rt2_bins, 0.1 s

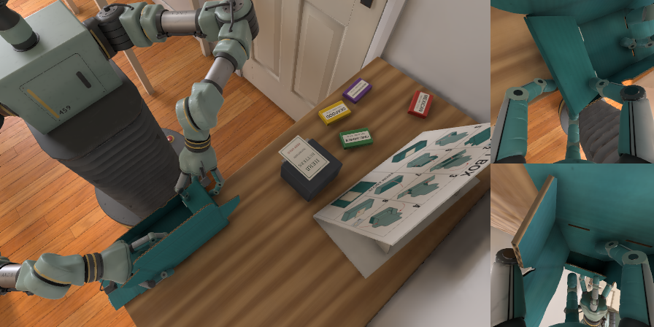R 596 -60 40, 28 74 -62, -91 41 9, 75, tips 0 -46 147, 36 27 146, -39 22 146. L 524 105 53, 21 -38 -90, 7 -91 40, 55, tips 0 38 146, 29 -19 146, -31 -15 146. Base. Camera 854 57 804, -37 23 -90, 65 76 -7

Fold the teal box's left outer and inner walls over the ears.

0 128 128 128 128 128 128 89 128 128 128 128 128 128 128 128 128 128 129 126 140 127 120 149 128 132 129 132 126 128 124 125 128 128 128 128
